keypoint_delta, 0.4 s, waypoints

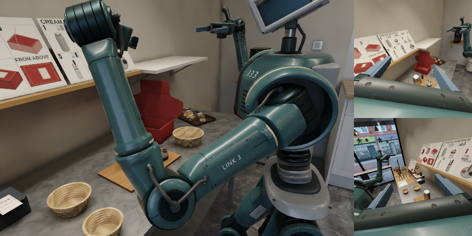R 139 0 1122, -79 7 -61, -61 -7 79, 110. L -163 1 585, -16 7 98, 93 36 12, 110. Base. Camera 598, -1 35 94, 100 3 0

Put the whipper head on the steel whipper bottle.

R500500500 L500500500 B581532479
